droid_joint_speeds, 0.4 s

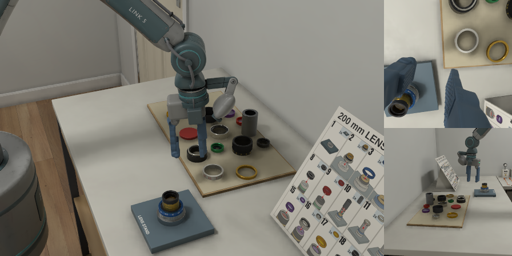R joints 22 29 105 0 41 89, 544 -211 127, 9 -4 -100, 93 -36 10, 47. Torso joints 163. Base. Camera 172 -1038 757, 33 78 -53, 92 -40 0

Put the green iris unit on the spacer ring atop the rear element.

[-0.41, 0.36, -0.43, -0.20, 0.11, 1.44, 0.48, 0.000, 0.000, 0.000, 0.000]
